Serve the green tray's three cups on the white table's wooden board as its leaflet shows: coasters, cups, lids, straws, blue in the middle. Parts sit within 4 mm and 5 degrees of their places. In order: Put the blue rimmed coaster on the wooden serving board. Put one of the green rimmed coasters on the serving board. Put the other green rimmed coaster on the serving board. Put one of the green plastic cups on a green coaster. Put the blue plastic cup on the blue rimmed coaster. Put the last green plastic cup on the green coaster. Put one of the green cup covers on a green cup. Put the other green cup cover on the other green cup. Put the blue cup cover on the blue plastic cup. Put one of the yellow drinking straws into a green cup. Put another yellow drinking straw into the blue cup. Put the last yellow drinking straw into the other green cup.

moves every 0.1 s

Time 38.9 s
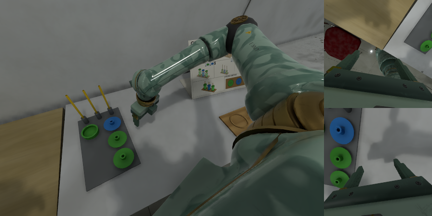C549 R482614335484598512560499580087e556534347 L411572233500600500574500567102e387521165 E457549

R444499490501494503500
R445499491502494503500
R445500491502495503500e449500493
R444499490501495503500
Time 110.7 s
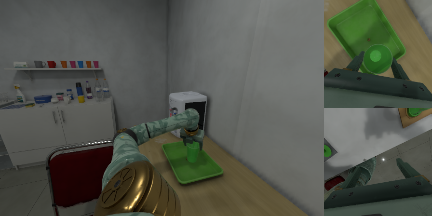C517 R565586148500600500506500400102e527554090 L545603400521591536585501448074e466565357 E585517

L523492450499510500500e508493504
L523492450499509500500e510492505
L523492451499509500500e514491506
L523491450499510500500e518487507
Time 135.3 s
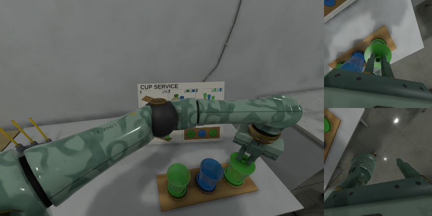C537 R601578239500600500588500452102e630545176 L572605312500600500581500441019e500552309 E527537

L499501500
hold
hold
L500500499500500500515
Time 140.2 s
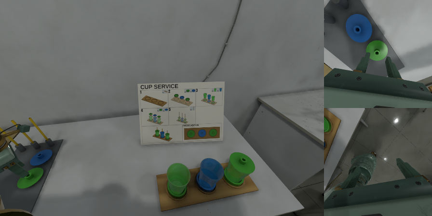C537 R601578239500600500588500452102e630545176 L372618308500600500581500441045e370528245 E527537

L499505500
L500503500
hold
hold
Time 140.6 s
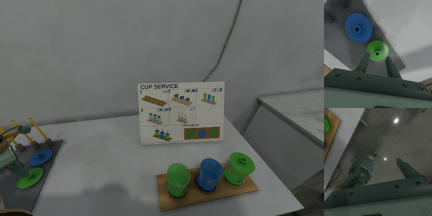C537 R601578239500600500588500452102e630545176 L372620308500600500581500441045e370528246 E527537

L499506500
L498513500
L498517500
L499518500
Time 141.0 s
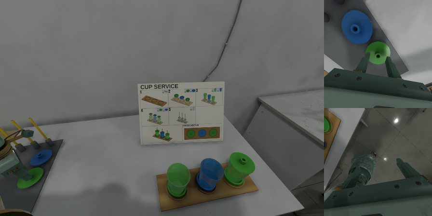C537 R601578239500600500588500452102e630545176 L372626308500600500581500441045e370530248 E527537

L500515500e499509505
L499510500500500501468e499507502
L500506499
hold
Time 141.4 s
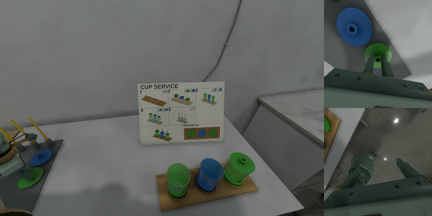C537 R601578239500600500588500452102e630545176 L372630308499600500581500441020e369533250 E527537

hold
hold
L500501500500500500492
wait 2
L500494500
L502486500
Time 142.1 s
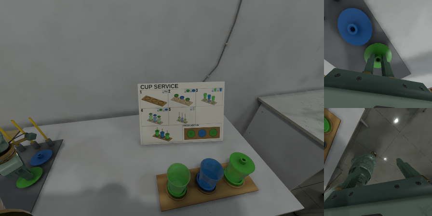C537 R601578239500600500588500452102e630545176 L372629308499600500581500441020e369532249 E527537

L513482501
L526482502500499499500
L539484505e501494506
L548486506499498500500e500496512
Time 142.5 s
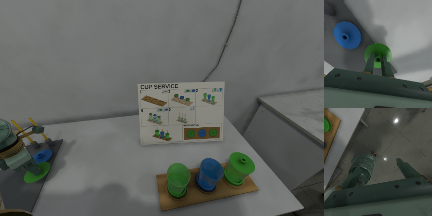C537 R601578239500600500588500452102e630545176 L385620310500600500582500442020e370528249 E527537

L551488507499498500500e500498519
L552489507499498499500e500500523
L551490507500498499500e501504526
L551490508500498500500e502507531
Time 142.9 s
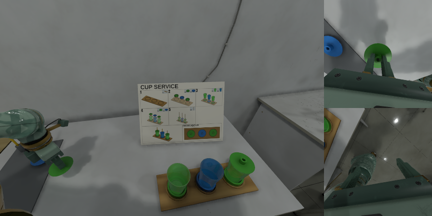C537 R601578239500600500588500452102e630545176 L408616313500600500584500445020e370529259 E527537

L552490508500498500500e505510537
L552490508500498499500e508513540
L552490508500498499500e510518542
L552489508499498500500
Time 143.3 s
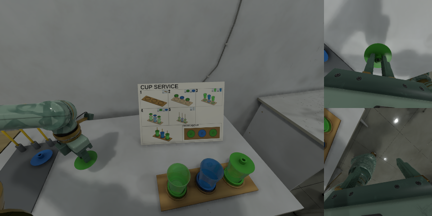C537 R601578239500600500588500452102e630545176 L429612317500600500585500448020e373535277 E527537

L551488507500498500500
L551488505500498500500
L551487502500498500500
L551486498500497500500
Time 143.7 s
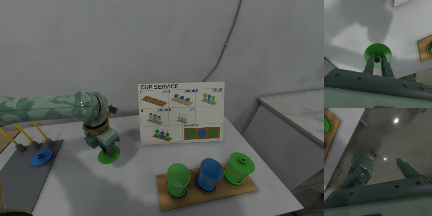C537 R601578239500600500588500452102e630545176 L455606319499600500587500451020e384545298 E527537

L551486493
L551486490500498499500
L550487488500498499500
L550487487500498500500
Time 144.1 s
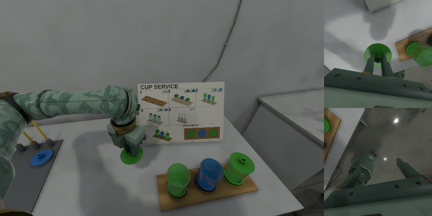C537 R601578239500600500588500452102e630545176 L477600315500600500589500454020e403552316 E527537

L550487487500497500500
L550486486
L549486484500498500500
L548487484500498500500
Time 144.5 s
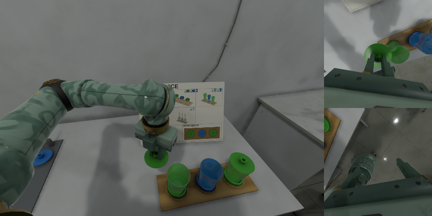C537 R601578239500600500588500452102e630545176 L497595310499600500590501457020e429548328 E527537

L545487485500498499500
L539488485
L528492489e532496501
L517496494
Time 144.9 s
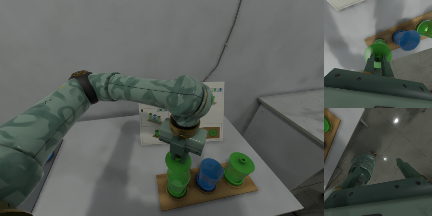C537 R601578239500600500588500452102e630545176 L515590304499600500591501458020e448543331 E527537

L507501497
L502505499
hold
L499502500
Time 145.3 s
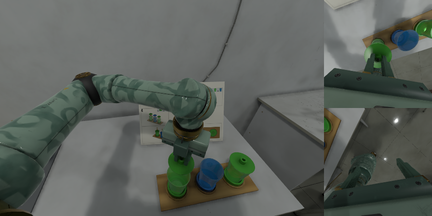C537 R601578239500600500588500452102e630545176 L516591303500600500591500458020e450544330 E527537

hold
hold
hold
L499506498
L499512496
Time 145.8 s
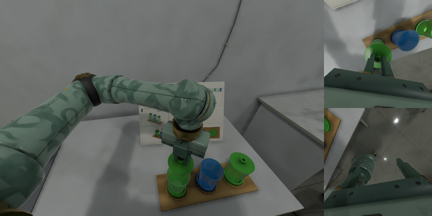C537 R601578239500600500588500452102e630545176 L516593303500600500591500458020e450545330 E527537

L498517495
L498519494
L499515496
L499511498
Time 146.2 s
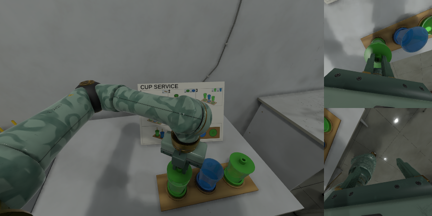C537 R601578239500600500588500452102e630545176 L515600301500600500591500458020e450550330 E527537

L499510499
L500509499
L500508500e499511499
L500507500
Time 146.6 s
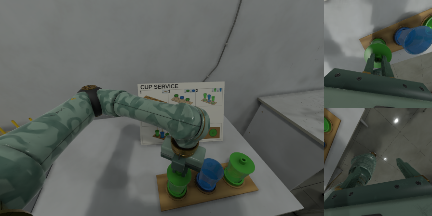C537 R601578239500600500588500452102e630545176 L515604301500600500591500458020e450555329 E527537

L500504500
hold
hold
L499501499499500500514
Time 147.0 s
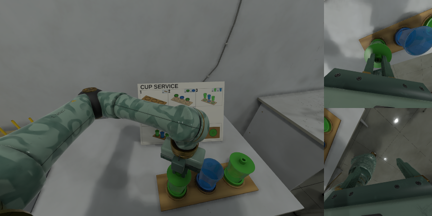C537 R601578239500600500588500452102e630545176 L515605301500600500591500458020e450555329 E527537

hold
hold
L500499500
L500495500
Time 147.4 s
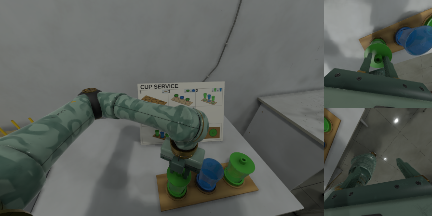C537 R601578239500600500588500452102e630545176 L515606301500600499591500458034e449556329 E527537

L500490500
L500485500
L499480499
L492480503
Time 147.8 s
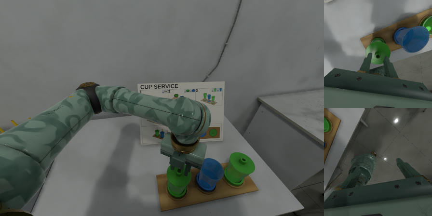C537 R601578239500600500588500452102e630545176 L515600301500600500591499458034e450550330 E527537

L478485510
L465492517501499500511e460497498
L456500521501498500500e448504494
L452507521501497500500e442507488
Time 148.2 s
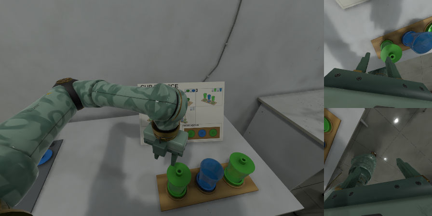C537 R601578239500600500588500452102e630545176 L501596307501600501591499460045e433548329 E527537

L450509521e441507483
L449509519502498500500
L449509519502497500500
L449509518501497500500
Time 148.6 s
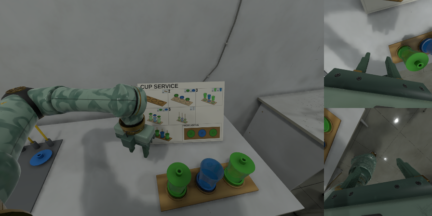C537 R601578239500600500588500452102e630545176 L479599316502600503593500463045e407550319 E527537

L448510516501498500500
L448509515502498500500
L448508513502497500500
L447508511502497499500
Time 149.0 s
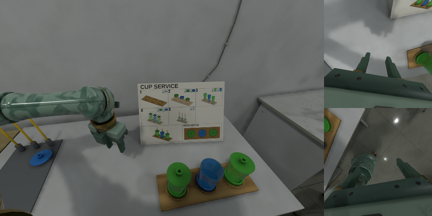C537 R601578239500600500588500452102e630545176 L456603323502600505594500466045e386546301 E527537

L447508509502498499500
L446508507501498500500
L446508505501497500500
L446507504502497500500
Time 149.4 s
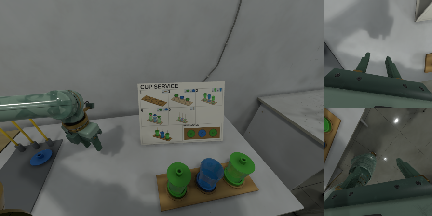C537 R601578239500600500588500452102e630545176 L432607326503600507595500470045e374535280 E527537

L446507502502498500500e489486461
L447508500502498500500e492490464
L447508500502498499500e494493467
L446509500502498500500
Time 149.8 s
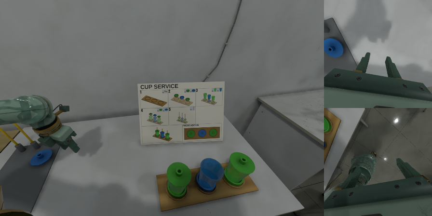C537 R601578239500600500588500452102e630545176 L411610326503600509596500472045e370530264 E527537

L447509501502497500500
L447510502
L447510503502498500500e498506487
L449509505502498500500
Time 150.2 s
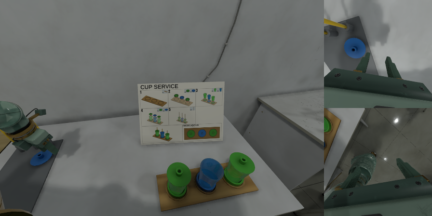C537 R601578239500600500588500452102e630545176 L384616327503599512597500476045e370530256 E527537

L453508506501498500500
L463506507
L476503505
L487502503
